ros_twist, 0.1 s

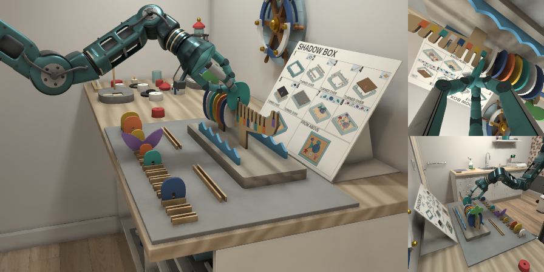R 536 483 186, 52 54 -66, -72 69 -1, 1, tips 0 -13 152, 6 3 150, -5 3 151. Base. Camera 970 -478 406, -44 84 -32, 89 47 0

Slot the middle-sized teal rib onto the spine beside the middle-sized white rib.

twist: {linear: {x: 0.000, y: -0.003, z: -0.117}, angular: {x: 0.00, y: 0.00, z: 0.08}}
gripper: {position: 0.022}
thumb: {thumb_x: 0.000, thumb_y: 0.000, thumb_z: 0.000}
index: {index_x: 0.000, index_y: 0.000, index_z: 0.000}
middle: {middle_x: -0.010, middle_y: 0.000, middle_z: 0.000}
cmd_vel: {linear: {x: 0.000, y: 0.000}, angular: {z: 0.00}}
